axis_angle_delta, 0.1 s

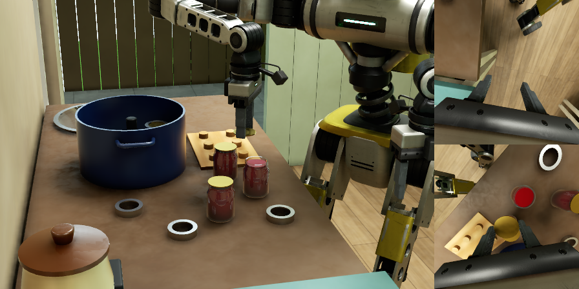R 287 -177 132, 0 0 -100, 94 34 0, 50. L 345 254 132, 0 0 -100, -74 67 0, 63. Base. Camera 1368 593 637, -73 -57 -38, -62 79 0

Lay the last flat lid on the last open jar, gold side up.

right position: 0.2 0.2 0.0; gripper: 4.6
left position: 0.0 0.0 0.0; rotation: 0.81 0.48 -0.32 0.1
